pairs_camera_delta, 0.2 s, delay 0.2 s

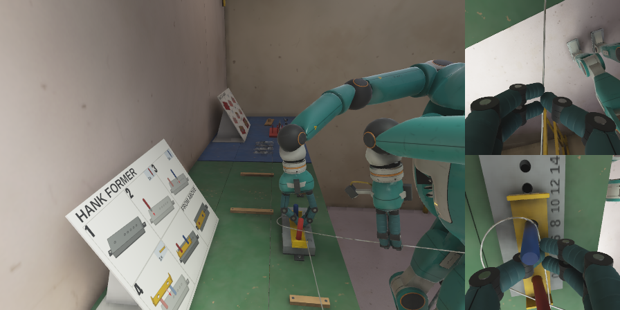R 187 181 801, 15 96 24, 98 -11 -18, 0, tips 0 -6 144, 12 5 144, -12 6 144. L 344 187 623, 20 96 22, 55 -29 78, 0, tips 0 6 144, 12 -6 144, -12 -6 144. Base. Camera 494, -3 -94 -33

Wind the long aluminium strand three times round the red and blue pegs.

R: position x=+3 y=+0 z=+1 rotation rx=-1.2 ry=-7.2 rz=-1.1 thumb thumb_x=+0 thumb_y=+2 thumb_z=-1 index index_x=+0 index_y=-2 index_z=-1 middle middle_x=+0 middle_y=-3 middle_z=-1 | L: position x=+4 y=+0 z=+5 rotation rx=-0.1 ry=-2.4 rz=-0.4 thumb thumb_x=+0 thumb_y=-2 thumb_z=-1 index index_x=+0 index_y=+4 index_z=-2 middle middle_x=+0 middle_y=+3 middle_z=-2 | base forward=+0 left=+0 turn_left=+0.0
